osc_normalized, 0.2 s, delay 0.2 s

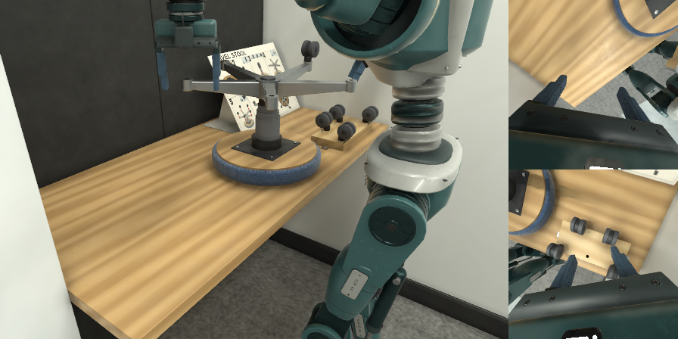R 259 -498 210, 32 20 -93, 45 -89 -4, 62. L 391 220 317, 0 0 -100, -87 -50 0, 93. Base. Camera -108 818 507, 45 -77 -45, -86 -50 1

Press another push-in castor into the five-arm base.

[-0.135, -0.151, -0.201, -0.028, 0.031, -0.291, -0.13, 0.000, 0.000, 0.000, 0.000, 0.000, 0.000, -0.70, 0.000, 0.000, 0.000]
